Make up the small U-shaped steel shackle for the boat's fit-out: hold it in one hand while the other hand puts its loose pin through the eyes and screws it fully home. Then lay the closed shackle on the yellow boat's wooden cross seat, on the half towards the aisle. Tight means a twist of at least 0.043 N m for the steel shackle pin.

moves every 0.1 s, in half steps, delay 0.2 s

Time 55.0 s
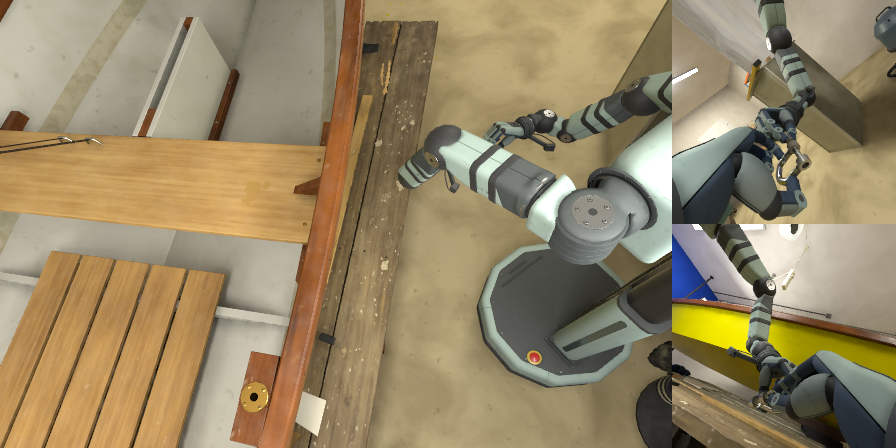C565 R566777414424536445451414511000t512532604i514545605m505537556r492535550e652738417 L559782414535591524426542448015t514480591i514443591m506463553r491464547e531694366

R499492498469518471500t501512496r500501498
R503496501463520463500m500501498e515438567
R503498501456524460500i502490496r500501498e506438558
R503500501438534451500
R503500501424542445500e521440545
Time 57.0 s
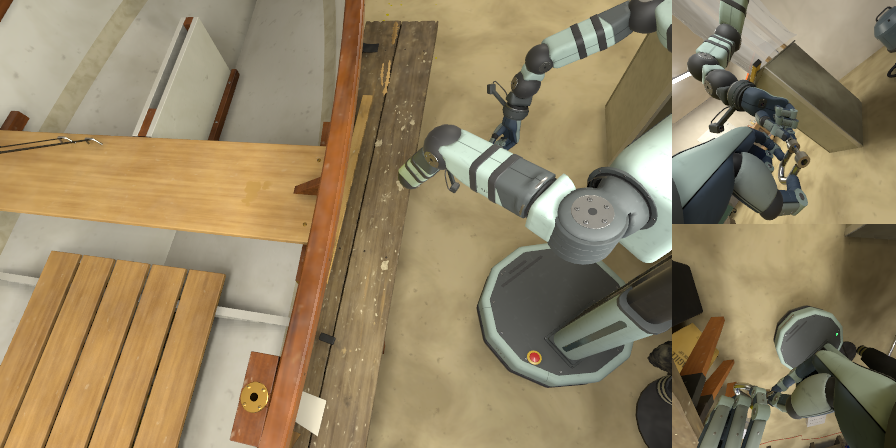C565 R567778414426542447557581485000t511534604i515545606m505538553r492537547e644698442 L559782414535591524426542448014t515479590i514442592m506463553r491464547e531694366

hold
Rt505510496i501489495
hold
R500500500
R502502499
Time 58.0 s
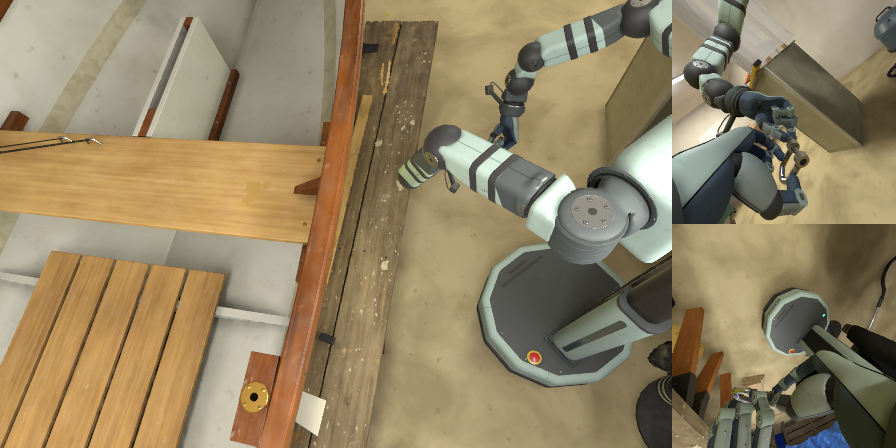C565 R566777413427542446561575475000t512533604i514545605m505538553r492537547e641699441 L559782414535591524426542448014t515479590i514442592m506463553r491464547e531694366

R506498503537480528500t500499500i500501500 Lt499498499
R510496506565464547500e550488519
R513494507579458556500t500499500i500500499
R511494508583456558500t500499500i500501500
R507494505581456559500t500495500i499504500
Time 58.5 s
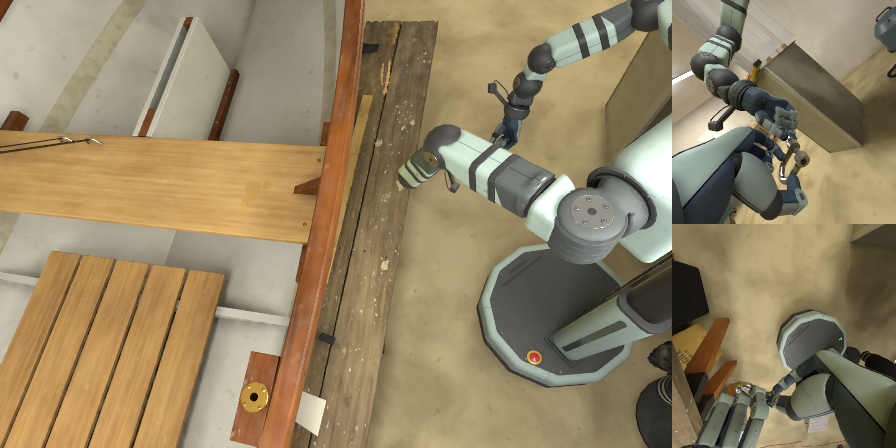C565 R567777414426541446545589505000t511532604i513547606m505538553r492537547e648697443 L559782414535591524426542448014t515479590i514442592m506463553r491464547e531694366

R503496501581456559500i499506500m500498503r500498503 Lt500496499i501506498
R500498500580458558500t501496500m500499503r500498505 Lt501496499i501504499
R501498502573462552500m500499506r500498505e538550487 Lt500500501i499499502m500501509r500502509
R501498502546476532500t501499500i500501500m500500504r500499505 Lt501498501i500501502
Rm500500502r500499504 Lt500497501i500503502
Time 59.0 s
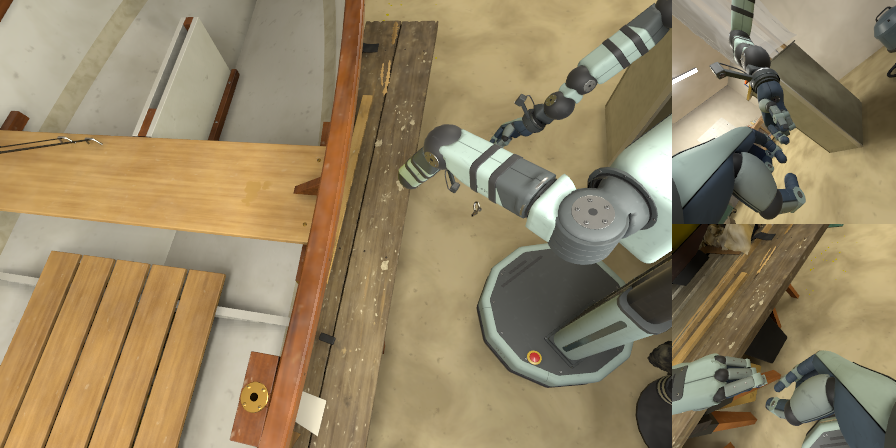C565 R568776416426540446481564574004t512528604i513551605m505537555r492535549e662701445 L559782414535591524426542448008t514476589i515449590m506463553r491464547e531694366

R499500498m500500502
Lt500496500i500505500
Lt500496500i500505500
Rm500500502 Li500505499
Lt500497500i501504499
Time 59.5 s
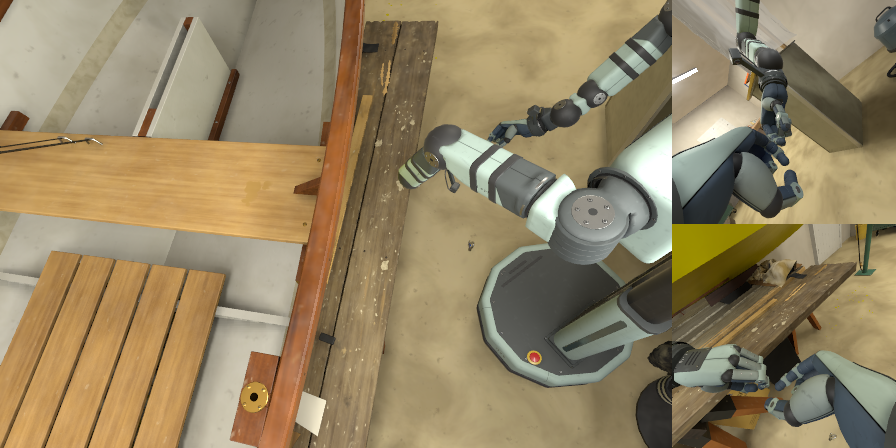C565 R568776416426541446465544582005t512527604i513553605m506536559r492533555e665705444 L559782414535591524426542448002t514472590i515452592m506464562r491466556e531694366

Rm500500502 Lt500496500
Rm500500502 Lt500496500
Lt500496500i500501500
Lt500496500
Lt500498499i500502499r500500499
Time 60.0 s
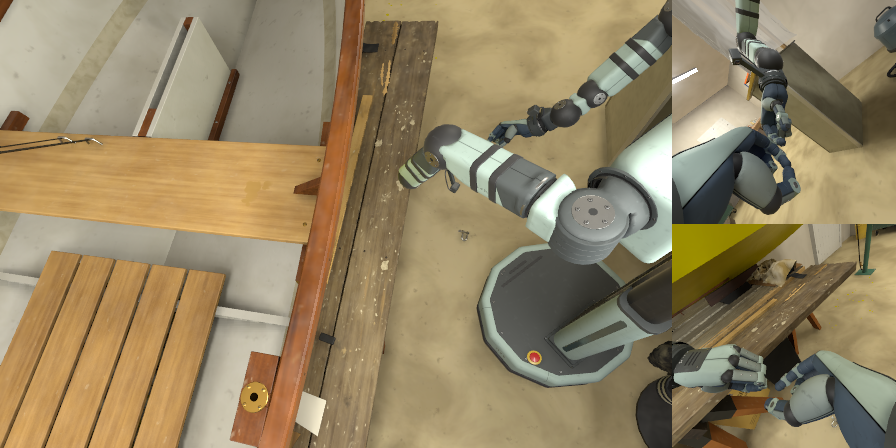C565 R568776416426541446465544582005t512527604i513552605m506536562r492533555e665705444 L559782414535591524426542448000t515468591i516457591m506464562r491466556e531694366

Li500503498m500500498r500500497
Lt501498498m500500497
R505496502 L500498496496496502500t500499499m500500498
R522486511 L494498492489482510500t499506502i499494501r501500500
R540478524503498501500 L490498489482468516500t498516501i498481501m500500502r500500502
